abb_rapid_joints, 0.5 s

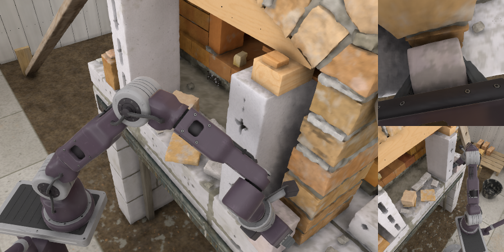R joints 0 37 -16 82 47 53 -83, 625 -7 45, 38 38 -85, 71 -71 0, 69. Camera 495 -465 742, -12 74 -66, 99 16 1
MoveAbsJ [-0.4,37.0,-16.3,81.8,47.3,52.9,-82.9], vmax, fine, tool0;
g_MoveTo 68.9;

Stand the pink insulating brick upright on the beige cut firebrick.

MoveAbsJ [0.7,30.6,-17.7,83.1,44.1,58.0,-81.1], vmax, fine, tool0;
g_MoveTo 58.9;
